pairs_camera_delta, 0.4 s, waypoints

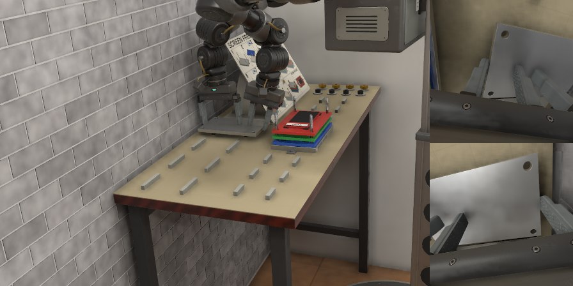R 22 -72 1736, 14 94 32, -89 -2 45, 110. L 131 -59 1678, -16 88 45, -89 -33 32, 38. Base. Camera 569, -9 -93 -35

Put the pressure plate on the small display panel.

R: position x=+8 y=-9 z=-9 rotation rx=-0.7 ry=+0.2 rz=-1.2 grip=-1 | L: position x=-7 y=-13 z=-3 rotation rx=+0.6 ry=-1.0 rz=+1.3 grip=-3 | base forward=+0 left=+0 turn_left=+0.0
